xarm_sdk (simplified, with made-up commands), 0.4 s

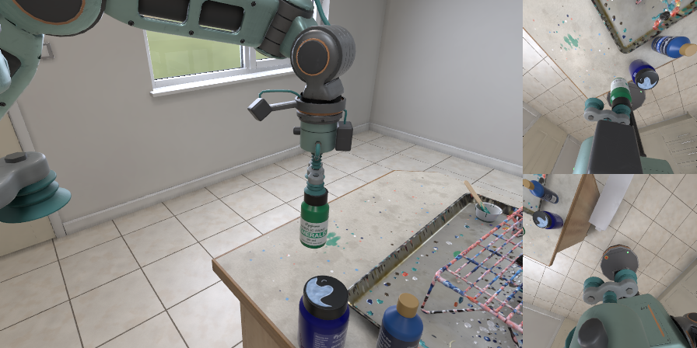R 458 27 390, 0 0 -100, 0 -100 0, 40. L 611 376 231, 0 -2 -100, -1 -100 2, 0. Camera 592 -70 478, -13 88 -46, 99 14 -2
right.set_servo_cartesian([457.7, 27.3, 390.2, -180.0, 0.0, 0.0])
right.set_gripper_position(850)
left.set_servo_cartesian([611.4, 376.4, 231.4, 178.8, -0.2, -0.4])
left.set_gripper_position(0)

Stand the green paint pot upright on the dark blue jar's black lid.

right.set_servo_cartesian([457.7, 27.7, 390.2, -180.0, 0.0, 0.0])
left.set_servo_cartesian([627.8, 307.5, 240.1, 180.0, -0.1, -0.3])
